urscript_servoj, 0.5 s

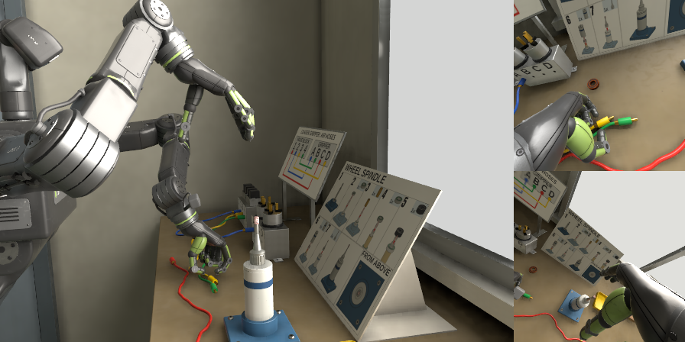R joints 99 56 -50 112 -99 111 -131, 431 -265 368, 0 0 -100, 100 0 0, 96, tips 15 -12 123, 21 106 124, 4 106 125, -13 107 122, -28 104 102. L joints 96 6 -116 106 -121 69 -43, 424 -63 17, -10 -30 -95, -92 -34 21, 13, tips 17 -27 106, 17 -67 108, 6 -44 74, -10 -40 66, -21 -39 59. Torso joints 416. Base. Camera 352 -1050 418, 19 97 -15, 98 -20 -3
servoj([1.7245, 0.9694, -0.8676, 1.9513, -1.7305, 1.9316, -2.2852]) # right
rq_move(0) # right
set_thumb([0.015, -0.012, 0.123]) # right
set_index([0.021, 0.106, 0.124]) # right
set_middle([0.004, 0.106, 0.125]) # right
set_ring([-0.013, 0.107, 0.122]) # right
set_little([-0.028, 0.104, 0.102]) # right
servoj([1.6836, 0.1128, -2.0312, 1.8475, -2.1152, 1.1991, -0.7480]) # left
rq_move(221) # left
set_thumb([0.017, -0.027, 0.106]) # left
set_index([0.017, -0.067, 0.108]) # left
set_middle([0.006, -0.044, 0.074]) # left
set_ring([-0.010, -0.040, 0.066]) # left
set_little([-0.021, -0.039, 0.059]) # left
set_torso([0.416])
set_base([0.000, 0.000, 0.0000])

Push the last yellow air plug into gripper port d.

servoj([1.6471, 0.1023, -2.0543, 1.8261, -2.1531, 1.1851, -0.7335]) # left
rq_move(219) # left
set_ring([-0.010, -0.040, 0.065]) # left
set_little([-0.021, -0.039, 0.060]) # left
